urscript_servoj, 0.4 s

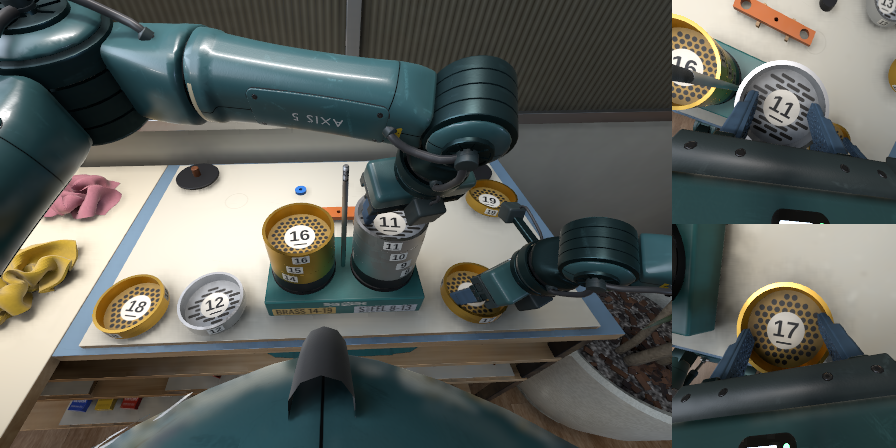R joints 81 79 -103 138 -123 60 42, 357 -252 45, 34 16 -92, 42 -91 0, 77. L joints 103 -4 -92 99 -102 95 113, 400 -93 193, 44 7 -90, 19 -98 1, 60. Torso joints 313. Base. Head -2 47. Camera 109 -3 480, 68 -2 -73, -3 -100 0
servoj([1.4120, 1.3801, -1.7911, 2.4047, -2.1383, 1.0387, 0.7331]) # right
rq_move(76) # right
servoj([1.8019, -0.0644, -1.5986, 1.7194, -1.7751, 1.6625, 1.9673]) # left
rq_move(117) # left
set_torso([0.313])
set_base([0.000, 0.000, 0.0000])
set_head([-0.0347, 0.8191])

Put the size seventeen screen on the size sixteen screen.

servoj([1.6194, 1.3820, -1.6863, 2.4585, -1.8883, 1.2400, 0.7717]) # right
rq_move(66) # right
servoj([1.8668, 0.0063, -1.5419, 1.8353, -1.6916, 1.7198, 2.0308]) # left
set_head([-0.0336, 0.8189])
